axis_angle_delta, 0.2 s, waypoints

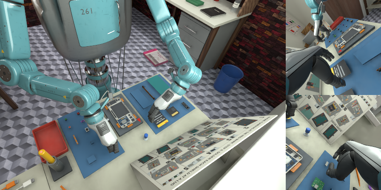R 526 -180 36, 0 0 -100, 100 0 0, 9, tips 17 30 106, 18 64 108, 6 43 74. L 524 65 51, 1 0 -100, -9 100 0, 81, tips 15 1 124, 21 -94 125, 4 -94 125. Base. Camera 761 -257 641, -47 42 -77, 58 81 9

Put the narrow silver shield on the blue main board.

right position: -0.2 0.2 -2.1; gripper: 0.8; thumb: 0.0 0.0 0.0; index: 0.0 -0.1 0.1; middle: 0.0 0.0 -0.1
left position: 0.0 0.0 0.0; rotation: -0.47 0.31 -0.82 0.7; thumb: 0.0 0.0 0.0; index: 0.0 0.0 0.0; middle: 0.0 0.0 0.0
base: 0.0 0.0 0.0
